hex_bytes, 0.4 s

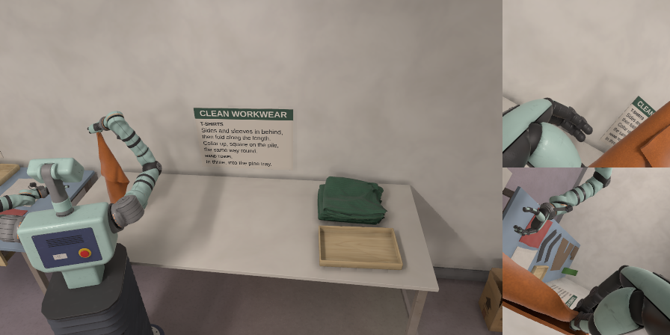R -805 845 1684, -36 43 83, -92 0 -40, 0, tips 13 34 105, 18 41 105, 3 41 106. L -1007 1120 1638, 100 5 4, 4 0 -100, 45, tips 13 -10 104, 18 -68 105, 4 -68 105. Base. Camera 1449, -3 55 83, 100 6 0

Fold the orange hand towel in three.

8287FA7BB5297FF6A9FFF80080080080080080080080080080A7FC85076C80D7FE71E800800800800800800800800800800800800
